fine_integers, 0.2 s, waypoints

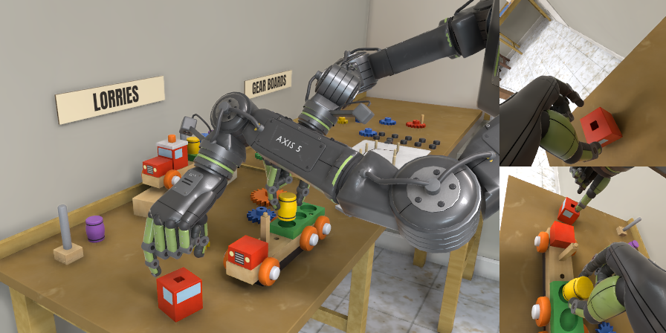R 455 7 904, -1 1 -100, 87 49 0, 17, tips 15 25 124, 15 69 125, 6 45 62, -10 42 56, -22 41 51. L 615 190 887, 1 0 -100, -68 -74 0, 40, tips 15 -9 124, 15 -84 126, 7 -44 74, -10 -40 66, -22 -39 60. Base. Camera 463 780 1244, 7 -94 -34, -100 -8 1
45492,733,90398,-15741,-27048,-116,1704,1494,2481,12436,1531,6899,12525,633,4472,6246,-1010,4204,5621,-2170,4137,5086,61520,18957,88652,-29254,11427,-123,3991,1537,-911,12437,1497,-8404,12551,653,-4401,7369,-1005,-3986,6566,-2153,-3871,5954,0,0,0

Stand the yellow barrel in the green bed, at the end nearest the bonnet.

45509,812,89841,-15827,-27199,-57,161,1526,3582,12222,1656,5833,12298,634,4475,6238,-1059,4156,5672,-2099,4052,5151,61519,18963,88649,-29254,11427,-119,3985,1443,-867,12436,1494,-8384,12550,654,-4359,7350,-1009,-3984,6572,-2128,-3875,5964,6,-3,0
